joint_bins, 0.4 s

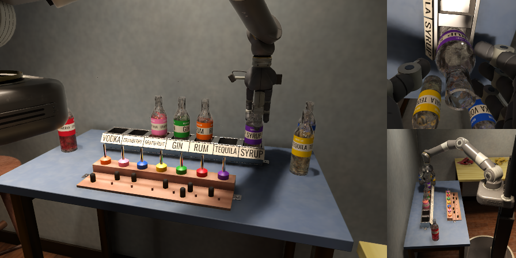R joints 39 63 33 64 -53 71 -42, 722 -261 155, 3 0 -100, 95 31 3, 68, tips 0 -42 176, 30 38 177, 0 49 179, -30 38 178. Torso joints 876. Camera -139 -516 406, 82 48 -31, 51 -86 1

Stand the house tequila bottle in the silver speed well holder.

132 126 124 98 123 156 73 128 128 128 128 128 125 128 128 122 127 128 128 128 128
